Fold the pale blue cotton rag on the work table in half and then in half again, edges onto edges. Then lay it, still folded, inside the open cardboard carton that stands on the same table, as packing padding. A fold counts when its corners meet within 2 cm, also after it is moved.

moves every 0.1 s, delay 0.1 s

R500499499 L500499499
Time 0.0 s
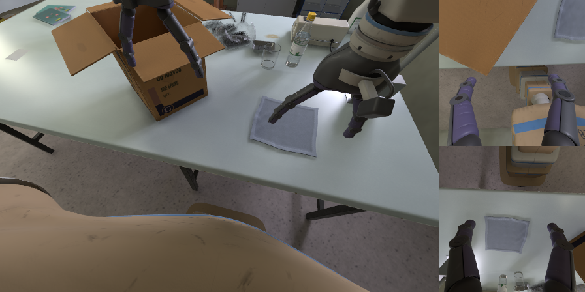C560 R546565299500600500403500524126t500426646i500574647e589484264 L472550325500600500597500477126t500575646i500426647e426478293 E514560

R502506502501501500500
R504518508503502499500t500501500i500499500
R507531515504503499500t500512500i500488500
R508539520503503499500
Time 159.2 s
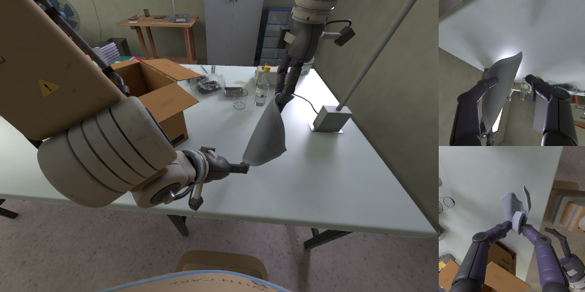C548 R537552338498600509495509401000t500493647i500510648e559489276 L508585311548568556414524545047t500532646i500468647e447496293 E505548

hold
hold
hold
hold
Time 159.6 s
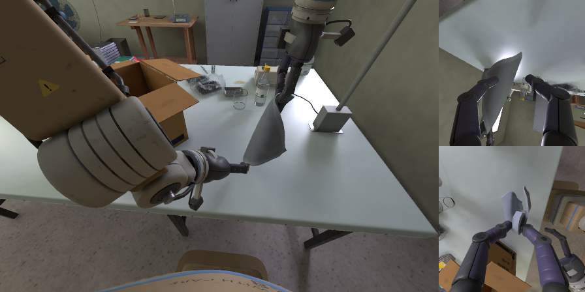C548 R537552338498600509495509401000t500493647i500510648e559489276 L508585311548568556414524545047t500532646i500468647e447496293 E505548

hold
hold
hold
hold
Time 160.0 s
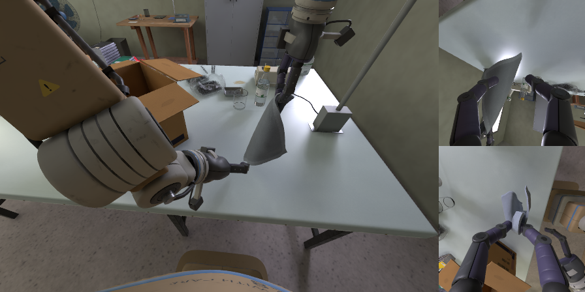C548 R537552338498600509495509401000t500493647i500510648e559489276 L508585311548568556414524545047t500532646i500468647e447496293 E505548

hold
hold
hold
hold
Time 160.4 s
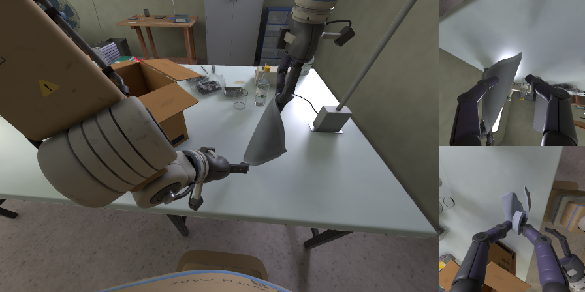C548 R537552338498600509495509401000t500493647i500510648e559489276 L508585311548568556414524545047t500532646i500468647e447496293 E505548

hold
hold
hold
hold
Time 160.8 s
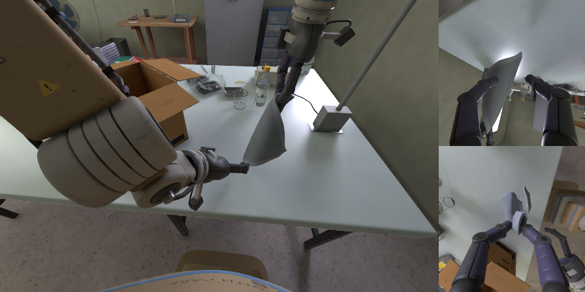C548 R537552338498600509495509401000t500493647i500510648e559489276 L508585311548568556414524545047t500532646i500468647e447496293 E505548

hold
R500499498500502500500
R500499498500505500500 L501498499
R499499499500508500500 L501498499499499500500
R499499499499510501500 L501498500
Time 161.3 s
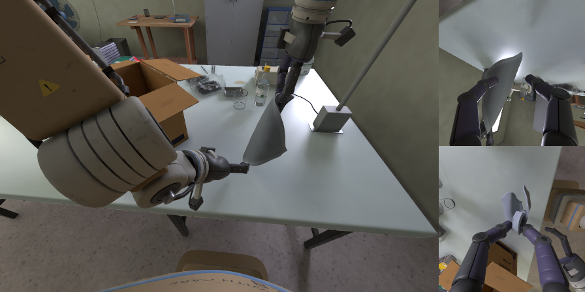C548 R537552338499600509490509401000t500493647i500510648e558489276 L508585311548568556414524545047t500532646i500468647e447496293 E505548

R499499499499511501500 L502498500
R499499499499511501500
R499499499500512501500 L502498499499500500500
R499499499500513501500e498502501 L502498499499499500500
